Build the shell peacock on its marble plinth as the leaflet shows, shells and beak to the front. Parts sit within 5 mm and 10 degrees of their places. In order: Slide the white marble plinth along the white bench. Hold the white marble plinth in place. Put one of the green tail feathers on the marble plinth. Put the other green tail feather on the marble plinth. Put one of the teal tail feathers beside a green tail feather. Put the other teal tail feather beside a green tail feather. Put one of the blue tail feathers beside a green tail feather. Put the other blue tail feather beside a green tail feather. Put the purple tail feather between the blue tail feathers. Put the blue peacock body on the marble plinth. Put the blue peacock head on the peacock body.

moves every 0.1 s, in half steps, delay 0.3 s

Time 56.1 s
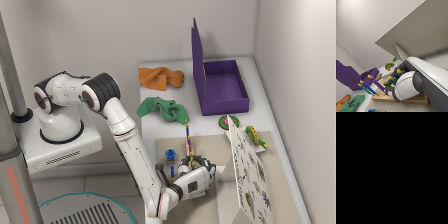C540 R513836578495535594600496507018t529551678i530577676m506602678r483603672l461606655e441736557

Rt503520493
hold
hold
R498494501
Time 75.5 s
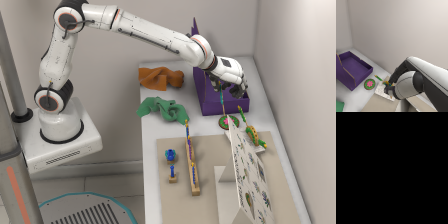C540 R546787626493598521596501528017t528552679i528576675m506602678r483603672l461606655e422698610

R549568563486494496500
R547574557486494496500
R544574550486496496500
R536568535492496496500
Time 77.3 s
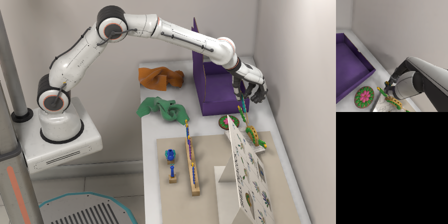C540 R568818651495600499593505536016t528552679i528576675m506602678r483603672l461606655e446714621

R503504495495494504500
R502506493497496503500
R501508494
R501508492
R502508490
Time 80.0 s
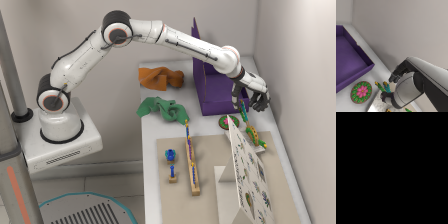C540 R570825645494600497592507538043t531534677i528594678m506602678r483603672l461606655e450717620

R497476500t500501500
R494450499
R485426497497500500500
R472416497494502499500
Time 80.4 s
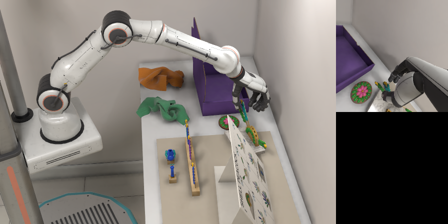C540 R570824645494600497592507538041t530536677i529593678m506602678r483603672l461606655e450717620

R452418495489504496500
R431426495484508493500
R417440493479510494500
R413450492476510493500
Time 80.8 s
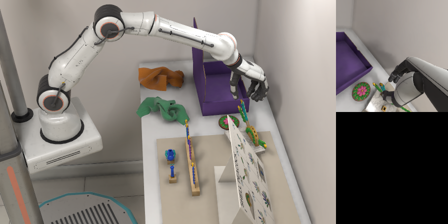C540 R564807645496600493593507536040t530537677i529593678m506602678r483603672l461606655e440708620

R411462490475510492500
R416476489475510492500
R419492489475510495500
R423502488475510495500
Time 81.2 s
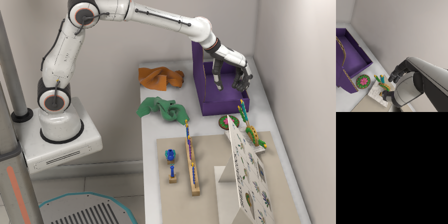C540 R547795642502598478596504528040t530537677i529593678m506602678r483603672l461606655e419697620

R423516488475510495500
R425526487476510493500
R429542486475512492500
R428556485472512492500
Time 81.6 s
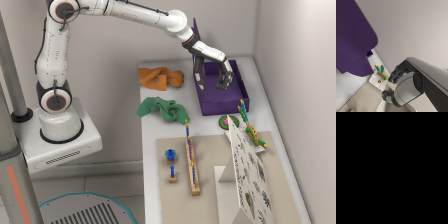C540 R530795639506592462598502520040t530537677i529593678m506602678r483603672l461606655e405693620

R433570485474510493500
R439578483475510492500
R456570484482508494500
R470556486487504497500
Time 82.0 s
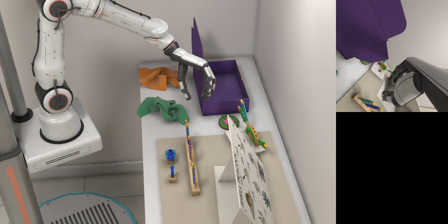C540 R515806635508583445599498512040t530537677i529593678m506602678r483603672l461606655e402692621

R485532489493502501500
R492514494
R497504497
hold
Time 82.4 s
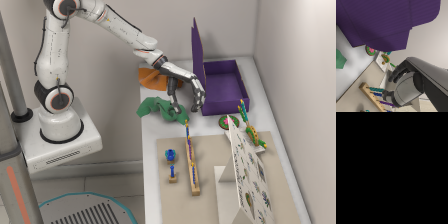C540 R508818632509577437600495508040t530537677i529593678m506602678r483603672l461606655e407694626

hold
hold
R501512489500502500500
R502528477
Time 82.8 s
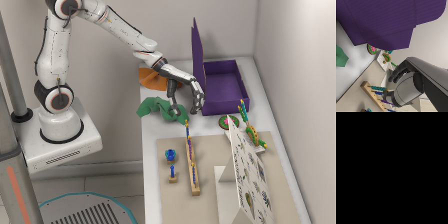C540 R508819631508577437600496508040t530537677i529593678m506602678r483603672l461606655e408694626

R503536472
R501532473
R501524479499500498500
R500516484
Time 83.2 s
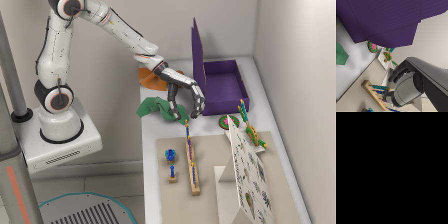C540 R508824628507577437600496507040t530537677i529593678m506602678r483603672l461606655e411695627

R500508490
R499504493
hold
hold
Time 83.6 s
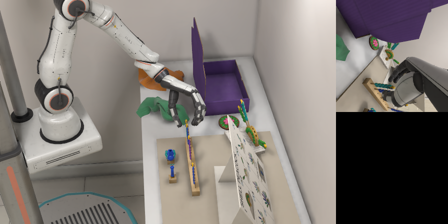C540 R509828624507577436600496507040t530537677i529593678m506602678r483603672l461606655e414696628

hold
Rt499517500i501489498
hold
Rt499516499i501489498
Rt500506499i500490498
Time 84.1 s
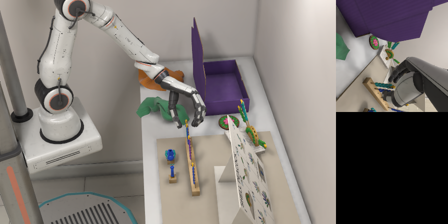C540 R509828624508577436600496507036t530539678i530591678m506602678r483603672l461606655e414696628

Ri499490498
Rt501505499i499490498
Rt501511497i499489497
R499500498t502517494i499487495
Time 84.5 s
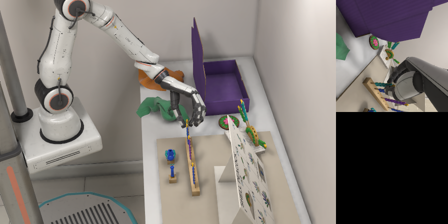C540 R509828624508577436600496507018t529552677i530579676m506602678r483603672l461606655e414696628

Rt502520493i499485493
Rt502522492
Rt504525491
hold
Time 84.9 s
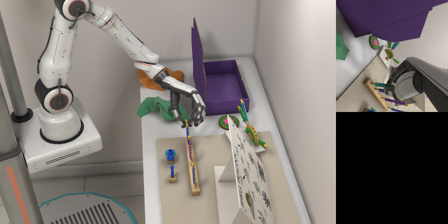C540 R509828624508577436600496507016t529553677i530578676m506602678r483603672l461606655e414696628

R499498498
R499494498
R500490500
R500482500
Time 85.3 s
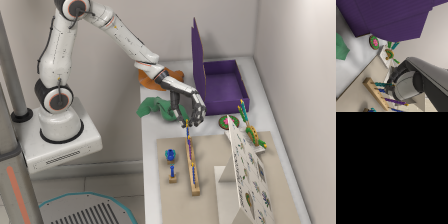C540 R509828624508577436600496507015t530555677i531579676m506602678r483603672l461606655e414696628

R499472498
R499464498
R499460498
R499464498
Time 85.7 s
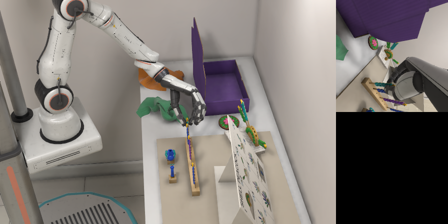C540 R509824624508576436600496507015t530555677i531579677m506602678r483603672l461606655e412695626

R499470498
R499480498
R499490498
hold
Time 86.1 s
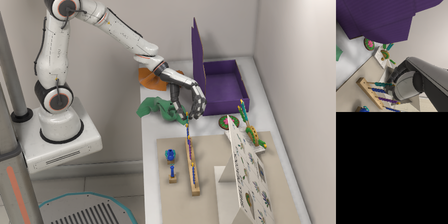C540 R509817624508577436600496507015t530555677i531579677m506602678r483603672l461606655e406693623

hold
hold
R518486488502504509500
R536472478504510517500
R551470471508512525500
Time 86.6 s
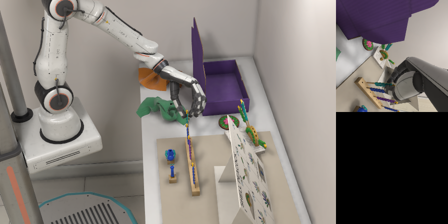C540 R509816624508577436600496507015t530555677i531579677m506602678r483603672l461606655e405693623

R558476473512512527500
R565480475516510526500
R569484480519508526500
R577490483523506522500
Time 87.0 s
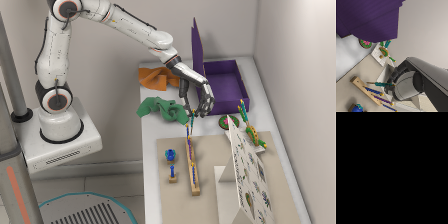C540 R518811619489580440599513499015t530555677i531579677m506602678r483603672l461606655e412695623

R584496485528502518500
R591500485534496513500
R598502484536494506500
R600506480537492498500
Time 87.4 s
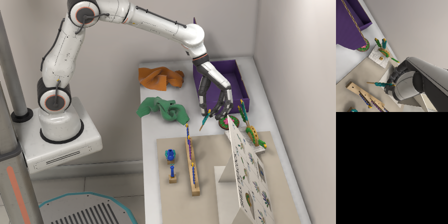C540 R534809616471585455595531498015t530555677i531579677m506602678r483603672l461606655e428701622

R600510474536490491500
R597512464533490480500
R592514455531490475500
R588516446527490470500
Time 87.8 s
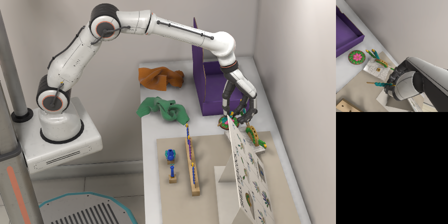C540 R557811613471593477594532513015t530555677i531579677m506602678r483603672l461606655e445712615

R578518441522492467500
R556520451514494470500
R533520465509498477500
R516514482506500485500
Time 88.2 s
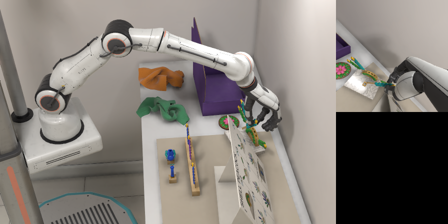C540 R578815603490599495596511525015t530555677i531579677m506602678r483603672l461606655e454721605

R503506495501500492500
R498500501499500496500
R497498503
hold
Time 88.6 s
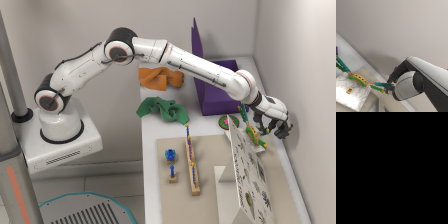C540 R584818598501600499596499526015t530555677i531579677m506602678r483603672l461606655e455723601

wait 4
R497496503
hold
hold
hold
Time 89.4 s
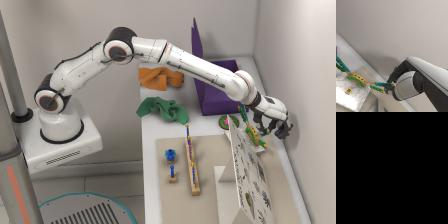C540 R584818598502600499597499526015t530555677i531579677m506602678r483603672l461606655e454723601

R497502505
R498506510500498497500
R496506511
R495506509
R495508509
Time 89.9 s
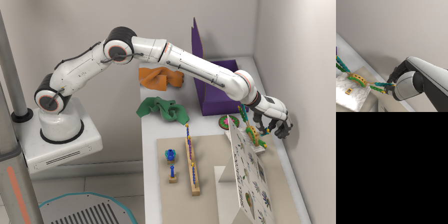C540 R584819599502600499596498526015t530555677i531579677m506602678r483603672l461606655e454722602

R495510509
R495510512
R493512514
R495512512
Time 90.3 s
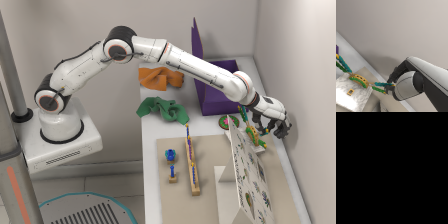C540 R583821601503600499596498527015t530555677i531579677m506602678r483603672l461606655e454722603

R493510511
R495506509
R497502505
hold
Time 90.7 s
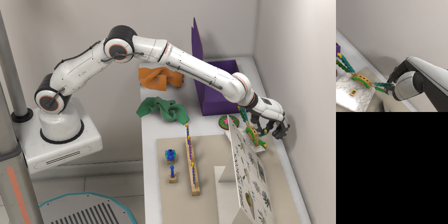C540 R582824604503600499596498527015t530555677i531579677m506602678r483603672l461606655e454722604

hold
hold
Rt506485499i499507500
Rt511487498i498508500
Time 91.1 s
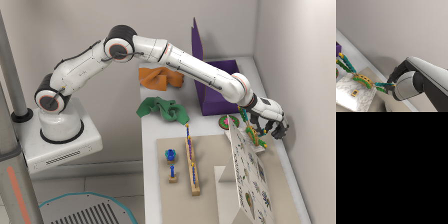C540 R582825605503600499596498527015t530555677i531579677m506602678r483603672l461606655e454722604

Rt514488497i497508500
R498498501t503484499i499507499
Rt493492502i501509501
Rt489496503i502506502
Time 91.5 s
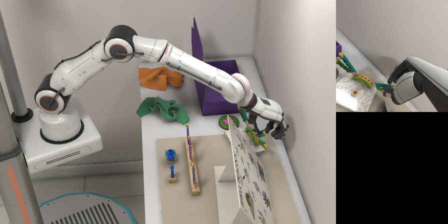C540 R582825605503600499596498527030t540543675i529586676m506602678r483603672l461606655e454722604

Rt491501502
Rt496502501
Rt498501500
hold
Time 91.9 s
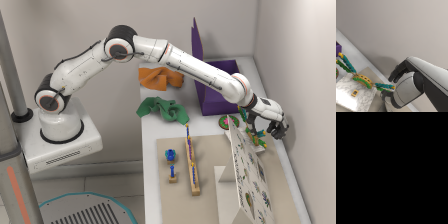C540 R582825605503600499596498527041t532536677i530594678m506602678r483603672l461606655e455722604

hold
R496472498
R495444497
R486418486499502498500
R473408473
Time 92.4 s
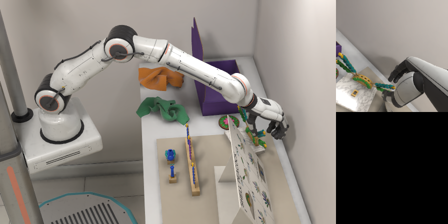C540 R582824605503600499596498527040t530537677i530594678m506602678r483603672l461606655e454722604

R464404460500502500500
R458408452498504501500
R450418448498504501500
R443422446498504501500
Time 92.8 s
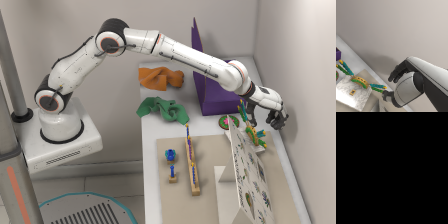C540 R578805599504600499597496526040t530537677i530594678m506602678r483603672l461606655e446713603

R435428440498504501500
R429438439498506501500
R422452440498506501500
R415462441497506500500
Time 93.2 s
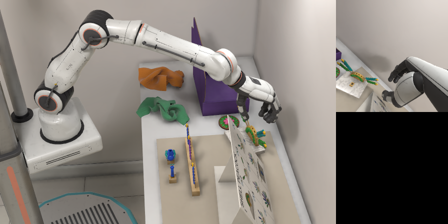C540 R566788587505600497597496522040t530537677i530594678m506602678r483603672l461606655e433704601

R408482441497508500500
R406502446498508501500
R404524450497508503500
R409538459497506503500
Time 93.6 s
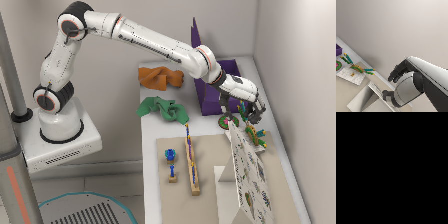C540 R549780574506600496598494517040t530537677i530594678m506602678r483603672l461606655e418697601

R411556467497506503500
R416566471497506503500
R423576476497506503500
R432580481498506501500
